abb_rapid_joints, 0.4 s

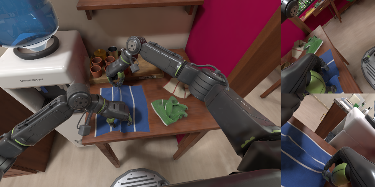R joints 69 10 -66 61 88 -70 -47, 543 43 49, 0 -1 -100, 1 100 -1, 0, tips 17 38 123, 18 53 124, 6 45 63, -10 43 56, -22 42 51. L joints 41 35 -55 118 72 -74 -25, 343 36 19, -1 0 -100, 1 100 -1, 28, tips 15 -17 124, 15 -77 126, 6 -44 74, -10 -40 66, -21 -39 60. Torso joints 373. Base. Head -8 52. Camera 97 -10 535, 61 -9 -79, -14 -99 0
T_ROB_R: MoveAbsJ [68.8,10.0,-66.3,61.3,88.2,-70.1,-47.3], vmax, fine, tool0;
T_ROB_R: g_MoveTo 0.0;
T_ROB_R: Set_thumb [17.1,38.4,123.2];
T_ROB_R: Set_index [18.3,52.8,124.2];
T_ROB_R: Set_middle [6.5,45.0,62.9];
T_ROB_R: Set_ring [-10.4,42.7,56.3];
T_ROB_R: Set_little [-22.0,41.9,51.3];
T_ROB_L: MoveAbsJ [40.7,35.3,-55.0,118.3,71.6,-74.1,-25.0], vmax, fine, tool0;
T_ROB_L: g_MoveTo 28.1;
T_ROB_L: Set_thumb [14.5,-17.2,124.1];
T_ROB_L: Set_index [14.8,-76.8,126.2];
T_ROB_L: Set_middle [5.9,-43.9,74.3];
T_ROB_L: Set_ring [-9.8,-40.4,66.2];
T_ROB_L: Set_little [-21.0,-39.4,59.5];
Set_torso [373.2];
Set_base [0.0,0.0,0.0];
Set_head [-8.0,52.0];

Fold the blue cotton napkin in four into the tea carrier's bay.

T_ROB_R: Set_thumb [17.4,54.6,117.1];
T_ROB_R: Set_index [19.6,37.8,117.1];
T_ROB_R: Set_middle [6.5,45.0,62.7];
T_ROB_R: Set_ring [-10.6,43.0,56.2];
T_ROB_R: Set_little [-21.4,41.6,52.0];
T_ROB_L: MoveAbsJ [40.2,35.2,-55.2,117.8,71.2,-73.6,-25.5], vmax, fine, tool0;
T_ROB_L: g_MoveTo 27.9;
T_ROB_L: Set_thumb [14.7,-17.0,124.1];
T_ROB_L: Set_index [14.6,-77.0,126.1];
T_ROB_L: Set_middle [5.8,-43.9,74.4];
T_ROB_L: Set_ring [-9.9,-40.4,66.3];
T_ROB_L: Set_little [-20.7,-39.4,59.5];
Set_base [0.0,-0.1,0.0];
Set_head [-8.1,52.0];
